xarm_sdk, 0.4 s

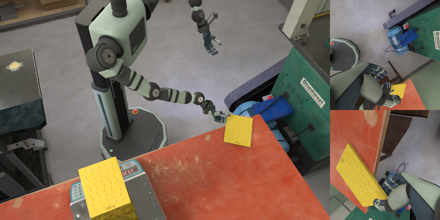R 623 39 6, 98 18 0, 2 -11 -99, 31, tips 13 17 104, 17 62 105, 4 61 105, -11 61 102. L 446 304 225, 89 -41 -18, 16 -7 98, 59, tips 13 -3 104, 18 -75 106, 3 -75 105, -11 -75 102. Camera 666 -886 1352, -23 51 -83, 91 41 0
right.set_servo_cartesian([623.1, 39.0, 5.7, -90.0, -6.5, -79.4])
right.set_gripper_position(328)
right.move_thumb(12.8, 17.5, 104.3)
right.move_index(17.5, 61.6, 104.9)
right.move_middle(3.7, 60.8, 105.2)
right.move_ring(-10.6, 60.7, 102.3)
left.set_servo_cartesian([446.4, 304.1, 224.5, 100.2, 0.2, 65.2])
left.set_gripper_position(623)
left.move_thumb(12.7, -3.2, 104.2)
left.move_index(17.5, -74.8, 105.6)
left.move_middle(2.9, -74.9, 105.4)
left.move_ring(-10.7, -75.3, 102.2)

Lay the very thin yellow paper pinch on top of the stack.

right.set_servo_cartesian([623.4, 38.9, 5.5, -90.0, -6.5, -79.4])
right.set_gripper_position(175)
right.move_thumb(12.9, 25.1, 104.3)
right.move_index(17.5, 54.4, 105.0)
right.move_middle(3.7, 52.1, 105.3)
right.move_ring(-10.6, 51.0, 102.3)
left.set_servo_cartesian([446.4, 304.1, 224.5, 100.2, 0.1, 65.2])
left.set_gripper_position(628)
left.move_thumb(12.8, -3.3, 104.2)
left.move_index(17.5, -74.7, 105.6)
left.move_middle(2.9, -75.6, 104.9)
left.move_ring(-10.7, -75.3, 101.6)
